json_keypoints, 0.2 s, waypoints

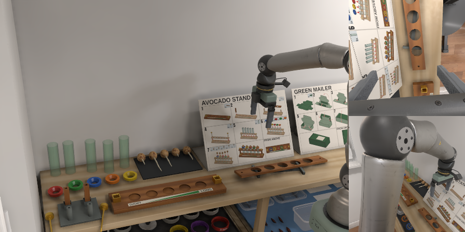R 182 -403 247, 0 0 -100, 0 100 0, 110. Base. Camera 1008 864 985, -31 -84 -45, -94 33 3
{"arm": {"points": [182.4, -403.4, 367.0, 182.4, -468.4, 247.0, 182.4, -338.4, 247.0]}, "base": [0.0, 0.0, 0.000]}

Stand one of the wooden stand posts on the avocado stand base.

{}
